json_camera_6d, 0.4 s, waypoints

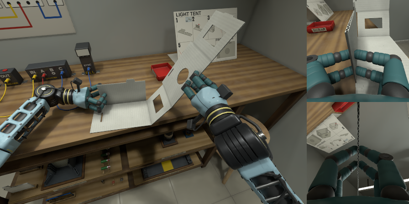R 124 -67 417, -17 -68 72, -85 -26 -45, 0, tips 19 -6 130, 19 7 130, -19 7 130, -19 -6 130. L -181 -14 577, 96 4 28, 17 72 -68, 0, tips 19 0 105, 19 -14 106, -19 -11 106, -19 2 105. Base. Head 13 43. Camera 428, 0 -73 -69
{"right": {"position": [0.124, -0.067, 0.417], "rotation": [-0.491, 0.687, 0.536, -0.855, -0.263, -0.447], "gripper": 0.000, "thumb": [0.019, -0.006, 0.130], "index": [0.019, 0.007, 0.130], "middle": [-0.019, 0.007, 0.130], "ring": [-0.019, -0.006, 0.130]}, "left": {"position": [-0.181, -0.014, 0.577], "rotation": [0.228, -0.695, -0.682, 0.169, 0.718, -0.675], "gripper": 0.000, "thumb": [0.019, 0.000, 0.105], "index": [0.019, -0.014, 0.106], "middle": [-0.019, -0.011, 0.106], "ring": [-0.019, 0.002, 0.105]}, "base": [0.000, 0.000, 0.000], "head": [0.220, 0.758]}

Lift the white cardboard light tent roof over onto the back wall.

{"right": {"position": [0.054, -0.082, 0.386], "rotation": [-0.159, 0.733, 0.661, -0.973, -0.001, -0.232], "gripper": 0.000, "thumb": [0.019, 0.015, 0.118], "index": [0.019, -0.024, 0.109], "middle": [-0.019, -0.024, 0.108], "ring": [-0.019, 0.024, 0.109]}, "left": {"position": [-0.181, -0.014, 0.577], "rotation": [0.228, -0.692, -0.685, 0.168, 0.721, -0.673], "gripper": 0.000, "thumb": [0.019, -0.003, 0.103], "index": [0.019, -0.003, 0.098], "middle": [-0.019, 0.001, 0.096], "ring": [-0.019, -0.009, 0.095]}, "base": [0.000, 0.000, 0.000], "head": [0.220, 0.757]}
